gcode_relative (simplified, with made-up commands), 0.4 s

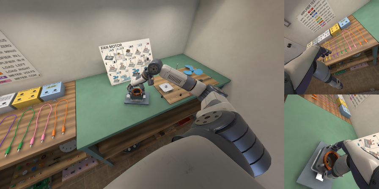R 504 -288 66, 2 -1 -100, 66 75 0, 80, tips 14 -1 126, 24 94 126, 6 95 126, -10 42 56, -22 41 51. L 381 400 304, 0 0 -100, -100 0 0, 96, tips 15 12 123, 21 -106 124, 4 -106 125, -13 -107 122, -28 -104 102. Base. Camera 116 -48 530, 55 -40 -73, -59 -81 0

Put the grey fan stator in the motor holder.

T1 G91 G1 X0.3 Y-0.3 Z-1.1 A0.0 B0.0 C0.0 S88.4
T1 M100 (thumb) -0.8 -29.9 -0.6
T1 M100 (index) 0.7 16.7 -0.8
T1 M100 (middle) 0.4 19.7 1.3
